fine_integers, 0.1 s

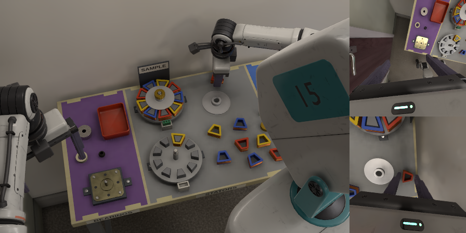R 622 -256 23, 15 -11 -98, 79 -58 19, 49. L 480 340 284, 0 0 -100, 0 -100 0, 128. Camera -10 344 1140, 44 -30 -85, -57 -82 -1
62198,-25646,2300,26504,13464,1294,4903,48012,33997,28382,31415,8,2,12800

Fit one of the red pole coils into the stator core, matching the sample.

62189,-25683,2289,26480,13440,1378,2703,48004,34003,28364,31415,14,1,12800
